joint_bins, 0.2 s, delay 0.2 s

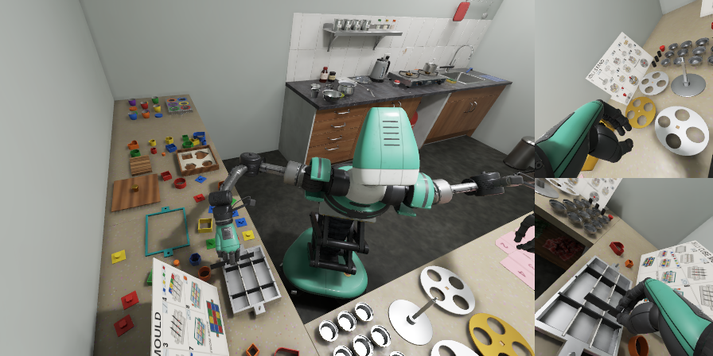R joints 115 101 -81 101 111 -68 -28, 491 -475 87, 5 4 -100, 89 45 6, 0, tips 14 41 124, 23 53 125, 6 54 125, -10 43 56, -22 42 51. L joints 85 109 -16 113 111 -95 18, 376 416 279, -1 -1 -100, -100 0 1, 11, tips 15 -34 124, 24 -60 126, 6 -60 126, -10 -40 66, -21 -39 60. Torso joints 97. Base. Camera 946 -334 854, -77 -8 -64, -16 98 7

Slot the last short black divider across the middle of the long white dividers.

128 128 128 128 128 128 128 1 128 128 128 128 128 128 128 128 128 128 128 128 128 128 128 128 128 127 128 128 128 128 30 128 128 128 128 128 128 128 128 128 128 128 128 128 128 128 128 127 136 131
